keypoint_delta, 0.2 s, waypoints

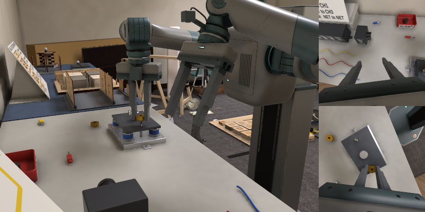R -60 285 834, 0 100 -1, 97 -1 -23, 29. L 54 202 596, -36 88 -30, -63 0 77, 80. Base. Camera 371, 0 29 96, 100 1 0

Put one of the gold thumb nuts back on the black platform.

R500514499510500500490500504 L500500500501501502500501502 B500500500
